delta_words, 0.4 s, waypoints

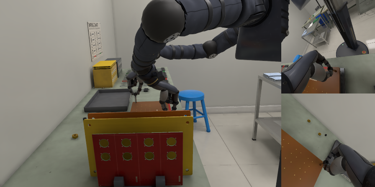R -44 328 1115, 0 100 0, -100 0 -4, 4, tips 15 33 124, 16 59 126, 7 45 62, -10 42 56, -22 42 51. L 96 328 830, 1 100 0, -89 1 -45, 4, tips 15 -34 124, 15 -60 126, 7 -45 63, -10 -43 56, -22 -42 51. Base. Camera 448, -1 29 96, 100 5 0

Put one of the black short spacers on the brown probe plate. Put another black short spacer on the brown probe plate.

R down 6 tipaway 0 close 4t503518494i503484494m500500500r500500500l501499501 L down 7 tipaway 0 close 4t502482494i503517493m500500500r500500500l501501501 B500500500
